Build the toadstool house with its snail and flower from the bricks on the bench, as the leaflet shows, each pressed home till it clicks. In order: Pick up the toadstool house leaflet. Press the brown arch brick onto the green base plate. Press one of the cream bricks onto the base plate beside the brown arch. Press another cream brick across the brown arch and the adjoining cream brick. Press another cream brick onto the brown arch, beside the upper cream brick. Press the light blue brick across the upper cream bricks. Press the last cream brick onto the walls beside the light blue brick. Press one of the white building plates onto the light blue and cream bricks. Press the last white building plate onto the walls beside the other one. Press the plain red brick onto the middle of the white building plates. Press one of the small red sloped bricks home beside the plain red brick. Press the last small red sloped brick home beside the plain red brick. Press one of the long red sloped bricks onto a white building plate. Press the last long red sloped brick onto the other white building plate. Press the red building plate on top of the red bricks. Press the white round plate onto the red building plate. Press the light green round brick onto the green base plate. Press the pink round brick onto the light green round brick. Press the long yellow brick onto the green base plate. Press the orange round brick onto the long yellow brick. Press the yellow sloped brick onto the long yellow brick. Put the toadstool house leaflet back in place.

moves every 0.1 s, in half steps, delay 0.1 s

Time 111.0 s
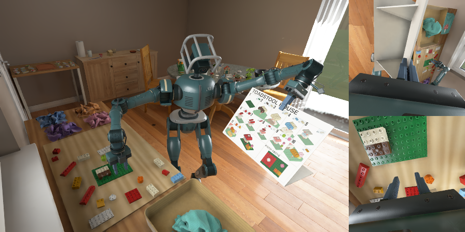C530 R444689424500600500578500563042e425634497 L625603445455587480421450465003e648589524

R619506451500494500500
R617508453500494500500
R607512457500496500500
R593516464500496500500
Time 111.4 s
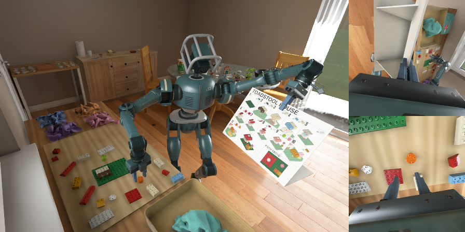C530 R466690415500600500575500566042e436634487 L625603445455587480421450465003e648589524

R567518474
R542520483500498500500
R520518492
R506512498
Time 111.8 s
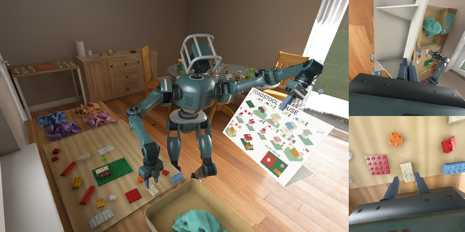C530 R479694410500600501574500567042e448636479 L625603445455587480421450465003e648589524

R498506500
R498504500
hold
hold
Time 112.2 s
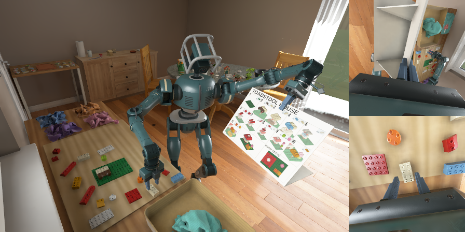C530 R479695410500600500574500567042e449637479 L625603445454587480421450465003e648589524

R500500500
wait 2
R500512502500498500500
R500524504
R500526504500498500500
R500520502500498500492
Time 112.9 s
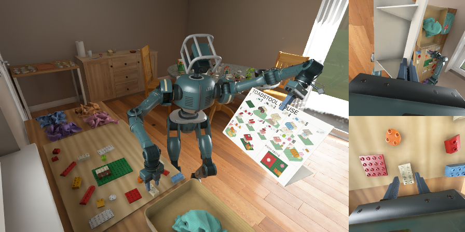C530 R479699410500600500573500568042e449638479 L625603445455587480421450465003e648589524

R500512500
R500508500
R500504500
R500502500
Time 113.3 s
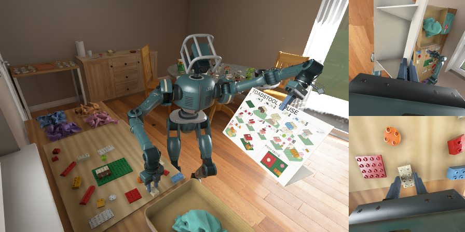C530 R479701410500600500573500569034e449639479 L625603445454587480421450465003e648589524

R500500500498500500480
hold
hold
hold
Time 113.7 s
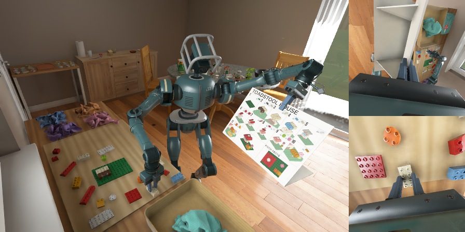C530 R479701410500600499573500569025e449639479 L625603445454587480421450465003e648589524

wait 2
R500482500
R496464502
R472448509500502500500
R444444519502504500500
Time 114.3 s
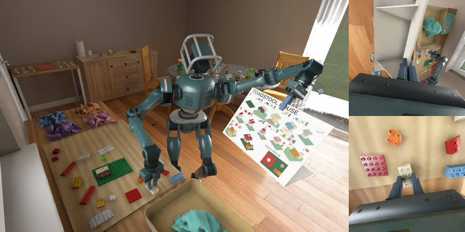C530 R478696411500600499573500569025e448638480 L625603445454587480421450465003e648589524

R411456528502506500500
R389472535500506500500
R377488539500506500500
R377494539500506498500
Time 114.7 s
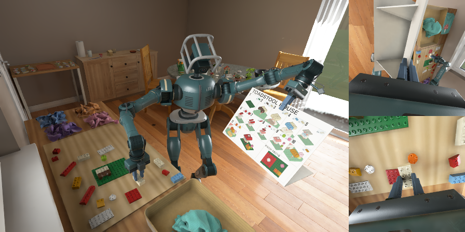C530 R455688418500600499576500565025e432634490 L625603445454587480421450465003e648589524

R379496539500506500500
R377496539500506500500
R377498539502506500500
R379500539502506500500
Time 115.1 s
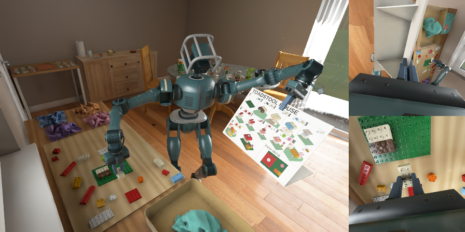C530 R432687425500600500578500562025e424633499 L625603445454587480421450465003e648589524

R391502535500506502500
R405506532
R431512522500504500500
R456516513
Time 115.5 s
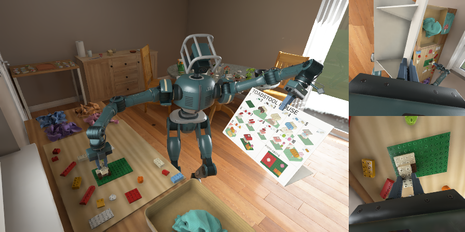C530 R410688432500600500581500559025e418633507 L625603445454587480421450465003e648589524

R478516505
R492512502
R500508500
R502504500
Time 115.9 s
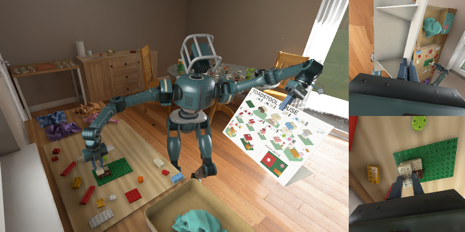C530 R406691433500600500581500558025e418634507 L625603445454587480421450465003e648589524

R502502500
hold
hold
R502508502500500502500
R502514502
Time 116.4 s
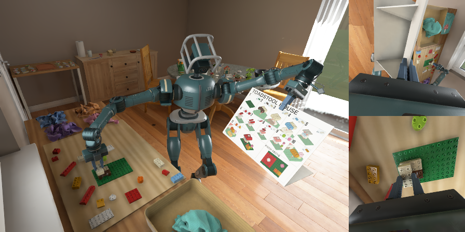C530 R406692433500600500581500558025e418634508 L625603445454587480421450465003e648589524

R502514500
R502510498
R502506500
R500504502
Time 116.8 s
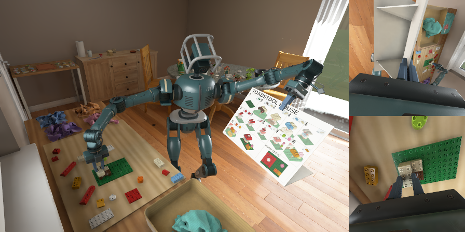C530 R407694433500600500581500558025e418635508 L625603445454587480421450465003e648589524

R498506502
R496508500
R498518500
R498530500
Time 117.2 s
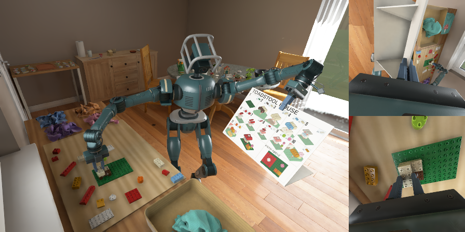C530 R407694433500600500581500558025e418635508 L626603445454587480421450465003e648589524

R498536502
R498536502
R498536502
hold
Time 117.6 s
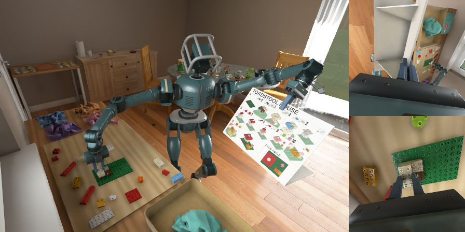C530 R407695433500600499581501558025e418635508 L626603446454586479421450465003e648589524

hold
R498518502
R498502502502498500510e498492504
R498498502e498490502
hold
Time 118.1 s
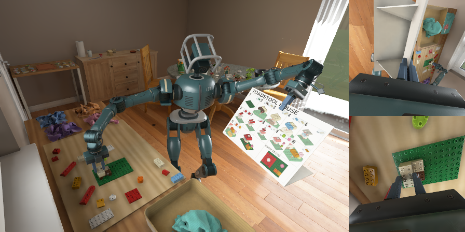C530 R407695433500600499581501559034e417634508 L625603445455587480421450465003e648589524

hold
hold
hold
hold
R500482500
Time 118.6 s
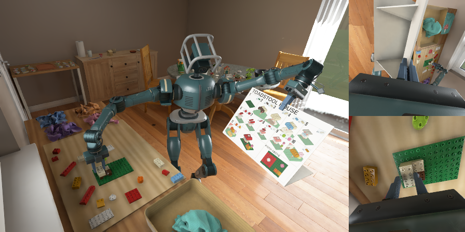C530 R407695433500600500581501559035e417634508 L625603445455587480421450465003e648589524

R496464504
R477454521
R453456545500502500539
R428476566
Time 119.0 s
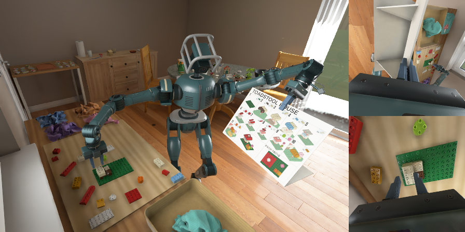C530 R404687436499600500581501559035e416632510 L626603445454587480421450465003e648589524

R412498580500502500500
R406514588
R408520586500502498500
R416526578
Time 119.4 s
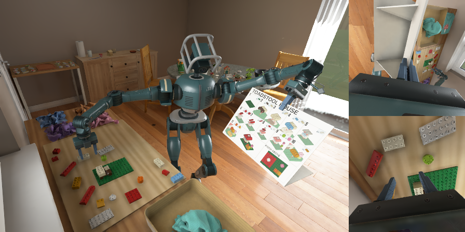C530 R385687453500600500582501558067e410631523 L625603445454587480421450465003e648589524

R428528566500502500500
R449526547
R469524529
R486518514
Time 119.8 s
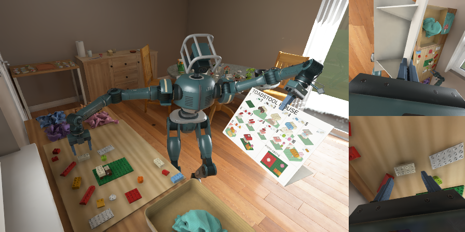C530 R372693465500600500582500557074e408630531 L625603445454587480421450465003e648589524

R494514506
hold
R502504498
hold
